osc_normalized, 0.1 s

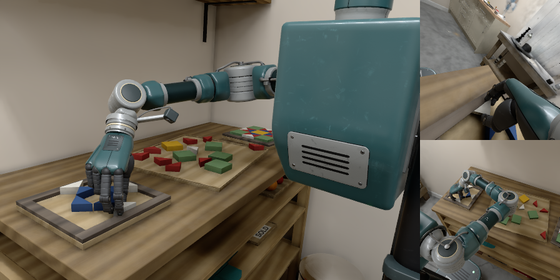R 400 178 37, -3 2 -100, -62 78 4, 26, tips 15 25 125, 24 66 126, 6 64 125, -10 41 61, -21 40 56. Base. Camera -108 494 330, 64 -73 -26, -74 -67 5

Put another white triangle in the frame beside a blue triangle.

[0.000, 0.000, 0.000, 0.000, 0.000, 0.000, 0.42, 0.000, 0.000, 0.000, 0.000, 0.006, 0.000, 0.000, 0.006, 0.000, 0.000, 0.000, 0.000, 0.000, 0.000, 0.000, 0.000, 0.000, 0.000]
